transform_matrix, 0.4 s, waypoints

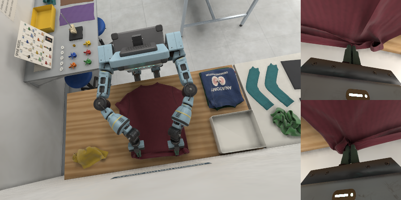R 762 -144 71, 64 0 -77, -2 100 -1, 4. L 793 136 49, 65 0 -76, 0 100 0, 2. Base. Camera 768 45 1270, -33 -3 -94, 15 99 -9
right matrix: -0.766 -0.017 0.643 0.762 -0.022 1.000 0.001 -0.144 -0.643 -0.014 -0.766 0.071; gripper: 0.004
left matrix: -0.756 -0.003 0.655 0.793 -0.003 1.000 0.001 0.136 -0.655 -0.001 -0.756 0.049; gripper: 0.002
base: 0.000 0.000 0.000

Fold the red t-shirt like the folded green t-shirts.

right matrix: -0.754 -0.008 0.656 0.769 -0.015 1.000 -0.005 -0.144 -0.656 -0.014 -0.754 0.069; gripper: 0.005
left matrix: -0.745 -0.003 0.667 0.796 -0.003 1.000 0.001 0.135 -0.667 -0.001 -0.745 0.048; gripper: 0.000
